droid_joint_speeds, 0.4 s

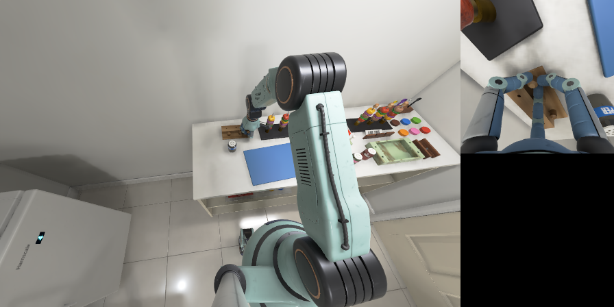R joints -11 50 89 -2 30 -117, 568 110 22, 10 1 -99, -63 77 -5, 11, tips 0 -17 146, 7 4 143, -12 9 146. Torso joints 317. Base. Camera 35 211 731, 49 0 -87, 1 -100 0

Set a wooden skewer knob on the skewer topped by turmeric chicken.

[0.00, -0.09, 0.02, -0.01, 0.07, 0.05, 1.00, 0.000, 0.000, 0.000, 0.000, 0.000, 0.000, 0.000, 0.000, 0.000, 0.000, 0.000, 0.000, 0.000]
